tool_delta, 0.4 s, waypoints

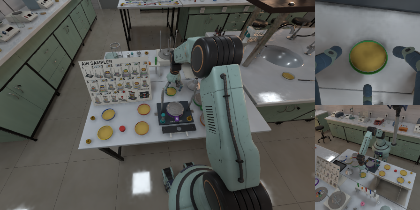R 107 621 572, 0 100 1, -95 -1 32, 97, tips 0 -57 147, 49 29 147, -49 28 147. Base. Head -12 56. Camera 679, 0 83 56, 100 0 0

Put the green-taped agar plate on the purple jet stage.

R499502506500500500501t500500499i500500500m500500500
